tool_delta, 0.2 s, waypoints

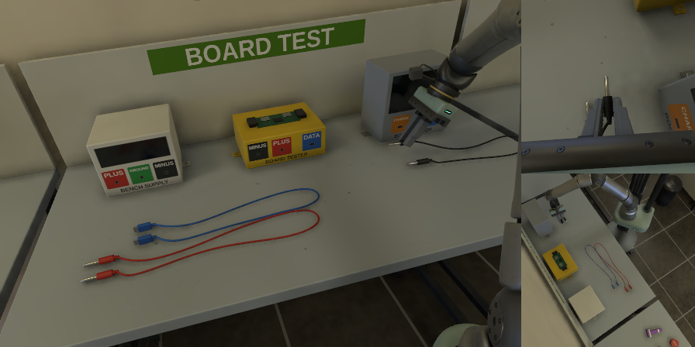R 329 462 775, -49 87 -7, -13 0 99, 13. Base. Camera 1377, -5 57 82, 100 8 0

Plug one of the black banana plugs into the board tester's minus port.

R551493509491500515487 B500500499
